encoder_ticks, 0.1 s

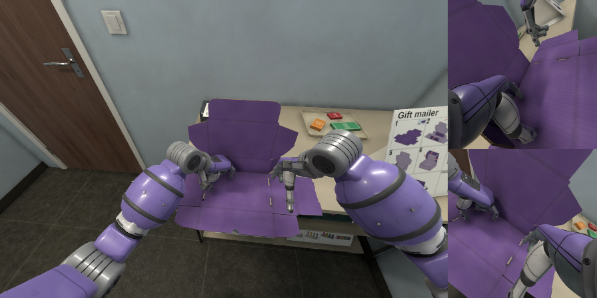R joints 50 38 -35 119 39 -93 43, 436 -136 910, -25 7 -97, 96 12 -24, 96, tips 17 -31 114, 21 104 125, 4 80 114, -11 73 109. L joints 42 15 -27 99 32 -73 -14, 496 47 836, 1 0 -100, -72 70 -1, 46, tips 17 -4 124, 20 -90 125, 5 -40 64, -10 -38 59. Torso joints 469. Base. Camera 148 7 1359, 70 6 -72, 9 -100 0
2614,2476,1645,3405,2495,986,2534,96,17,-31,114,21,104,125,4,80,114,-11,73,109,2523,2222,1738,3171,2413,1219,1892,46,17,-4,124,20,-90,125,5,-40,64,-10,-38,59,469,0,0,2048

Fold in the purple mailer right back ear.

2619,2467,1638,3404,2488,976,2541,96,17,-31,114,21,105,124,4,87,117,-11,78,112,2509,2225,1737,3165,2411,1234,1887,43,21,-5,124,21,-85,125,5,-40,64,-10,-38,59,468,0,0,2048
